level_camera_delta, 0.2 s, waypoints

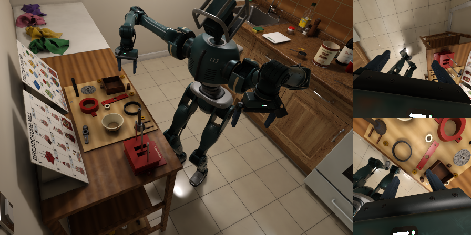R -197 755 1098, -1 99 -12, -99 0 14, 71. L 314 556 555, -1 100 0, -100 0 -7, 110. Base. Camera 989, 7 71 71, 99 -10 0

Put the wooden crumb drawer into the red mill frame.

R480516508498538501499 L501500498500500500500 B500500500
